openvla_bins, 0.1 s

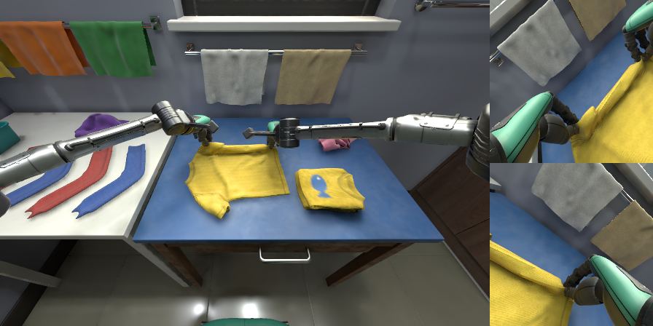R 97 -70 657, 0 49 87, 2 -87 49, 0, tips 14 40 125, 22 51 126, 7 52 126, -13 47 122, -28 48 109. L -135 -79 633, 4 56 83, -24 81 -54, 0, tips 15 -38 125, 22 -51 126, 7 -51 126, -13 -47 121, -28 -49 109. Base. Head 0 33. Camera 1217, 0 -70 -71

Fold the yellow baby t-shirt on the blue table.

127 129 128 132 127 127 0 128 128 128 128 128 128 128 128 128 128 128 128 128 128 128 129 131 126 130 127 126 0 128 128 128 128 128 128 128 128 128 128 128 128 128 128 128 128 128 128 128 128
